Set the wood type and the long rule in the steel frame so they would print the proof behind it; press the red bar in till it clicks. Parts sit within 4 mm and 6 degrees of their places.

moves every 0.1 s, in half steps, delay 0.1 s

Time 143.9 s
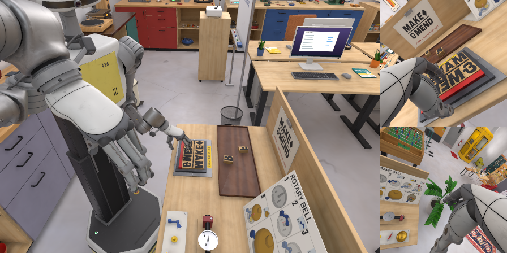C538 R470573318500600500585500447104t509490633i525612635m507613635r489613631e380569309 L487709470506600499400506504066t512487634i527404635m506404636r489456571e404680539

L553450502501500505500i499509500m501510500e570528470
L567460501500500507500e581530463
L571468499500500507500i500502500m500502500e585524465
L557478499501500505500
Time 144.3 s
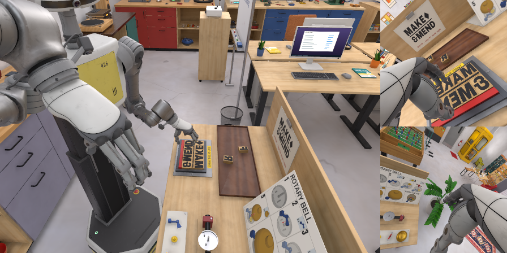C538 R470573318500600500585500447104t509490633i525612635m507613635r489613631e380569309 L501701469501600499400501504060t512487634i526411635m507411635r489456571e420686533

L535486500501500503500
L514492504
hold
hold
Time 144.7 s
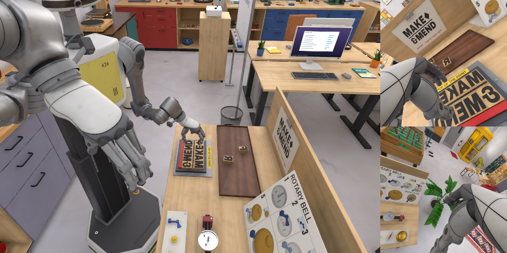C538 R470573318500600500585500447104t509490633i525612635m507613635r489613631e379569309 L504700469500600500400500505060t512487634i526411635m507411635r489456571e426686531

L499500502
hold
hold
L501502503
